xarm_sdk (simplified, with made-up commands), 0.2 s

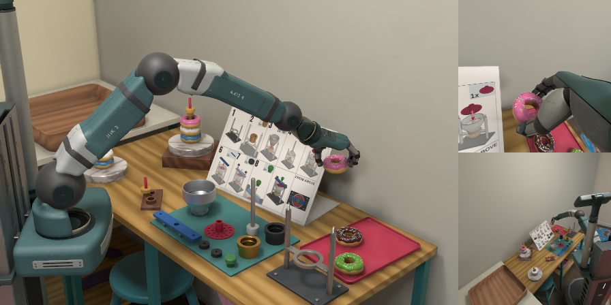R 753 249 201, 17 38 -91, 98 -15 13, 66, tips 16 6 124, 21 86 125, 4 88 125. Base. Camera 383 -1345 971, 4 91 -42, 100 -5 -1
arm.set_servo_cartesian([752.6, 248.7, 201.0, 172.0, -23.7, 84.7])
arm.set_gripper_position(586)
arm.move_thumb(15.6, 6.0, 124.1)
arm.move_index(21.2, 86.4, 125.1)
arm.move_middle(4.2, 87.9, 125.4)
base.move(0.0, 0.0, 0.0)

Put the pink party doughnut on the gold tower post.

arm.set_servo_cartesian([697.4, 271.4, 207.2, 169.1, -23.3, 90.2])
arm.set_gripper_position(570)
arm.move_thumb(16.0, 7.1, 124.1)
arm.move_index(21.2, 85.3, 125.1)
arm.move_middle(4.2, 88.1, 125.5)
base.move(0.1, -0.2, 0.0)
